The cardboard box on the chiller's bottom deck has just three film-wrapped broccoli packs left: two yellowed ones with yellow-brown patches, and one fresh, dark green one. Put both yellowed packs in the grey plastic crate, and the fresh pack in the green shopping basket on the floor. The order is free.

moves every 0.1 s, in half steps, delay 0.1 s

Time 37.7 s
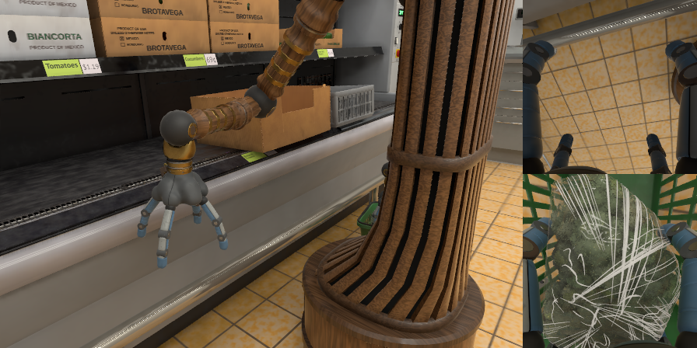C519 R659712662509600496402508480172t500395680i597502680m505586682r403497680e674548626 L445609455492600500520501598195t500610679i610500679m500390679r390500679e497538547

R500532500t505542505e504536502 L501538498e500538500
R500534500t505542505e501538503 L501540498e500538500
R501534498t505542505e502538501 L501538498e500538500
R500534500t505542505e502538501 L501538498e500538500
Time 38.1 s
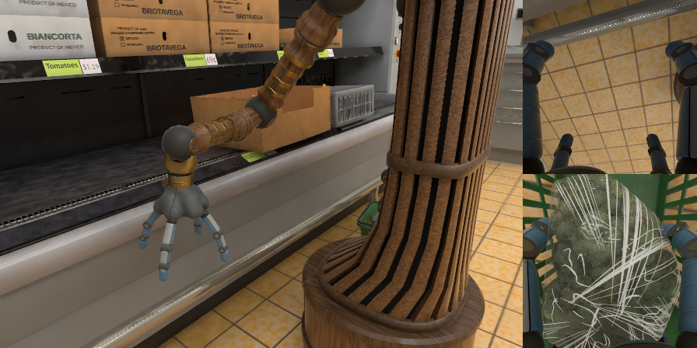C519 R659721662509600496402508480172t500395680i597502680m505586682r403497680e674557626 L445618456492600500520501598195t500610679i610500679m500390679r390500679e497547547

R502534501t505542505e502538501 L499540497e500538500
R500534500t505542505e502538501 L499540497e498538499
R500532500t505542505e505536503 L501538498e500538500
R500532500t505542505e505536503 L500538500e500540500
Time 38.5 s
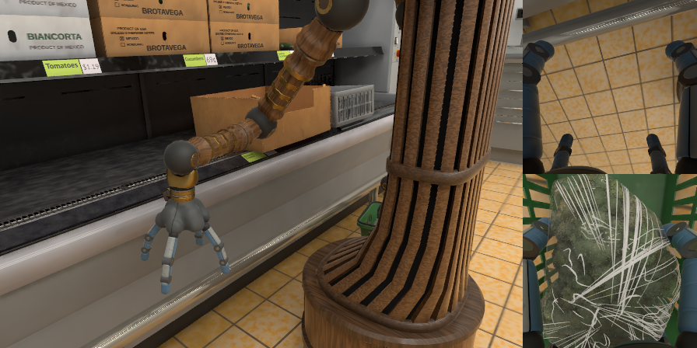C519 R659730662509600496402508480172t500395680i597502680m505586682r403497680e674566626 L445627455492600500520501598195t500610679i610500679m500390679r390500679e497555547

R500536500t505542505e502538501 L500540500e500540500
R498536499t505542505e502540501 L501540498e500540500
R498536499t505542505e502540501 L499542497e500540500
R500534500t505542505e504538502 L499540497e498540499
